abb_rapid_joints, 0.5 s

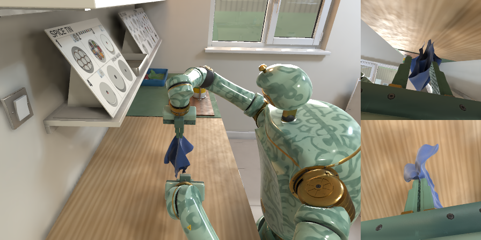R joints 134 14 -90 89 -126 145 108, 503 -71 227, 0 -26 -97, -100 0 0, 2. L joints 75 54 -50 122 129 -68 -16, 477 82 133, 0 -86 -51, 100 0 0, 34. Torso joints 151. Base. Camera 480 656 676, 3 -88 -47, -100 -4 2
T_ROB_R: MoveAbsJ [134.5,13.9,-89.6,89.1,-126.2,145.1,107.9], vmax, fine, tool0;
T_ROB_R: g_MoveTo 1.8;
T_ROB_L: MoveAbsJ [75.0,54.1,-50.5,121.8,129.3,-67.9,-16.2], vmax, fine, tool0;
T_ROB_L: g_MoveTo 34.0;
Set_torso [150.6];
Set_base [0.0,0.0,0.0];

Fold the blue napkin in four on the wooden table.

T_ROB_L: MoveAbsJ [63.1,49.3,-46.4,119.7,128.2,-57.4,-29.7], vmax, fine, tool0;
T_ROB_L: g_MoveTo 24.0;
Set_base [0.1,0.2,0.0];
